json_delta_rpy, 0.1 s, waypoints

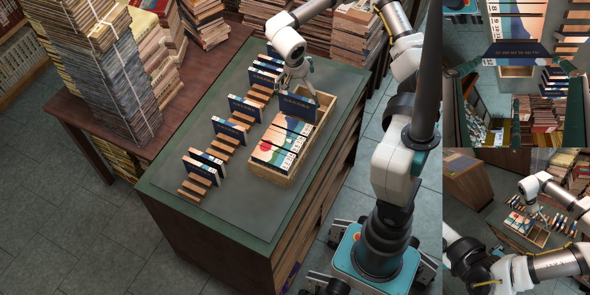R 429 -231 232, 0 -31 -95, 87 -48 15, 153, tips 0 -86 199, 77 45 200, -63 37 203. Base. Camera -18 717 1397, 40 -42 -81, -84 -52 -15

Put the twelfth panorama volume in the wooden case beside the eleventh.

{"arm": {"position": {"x": 0.0, "y": -1.0, "z": -5.8}, "rotation": {"roll": 0.5, "pitch": 0.1, "yaw": -0.1}, "grip": 0.79, "thumb": {"thumb_x": -1.0, "thumb_y": 8.9, "thumb_z": 2.0}, "index": {"index_x": -9.7, "index_y": -10.8, "index_z": 3.1}, "middle": {"middle_x": 0.1, "middle_y": -0.1, "middle_z": 0.0}}, "base": {"forward": 0.0, "left": -0.9, "turn_left": 0.0}}
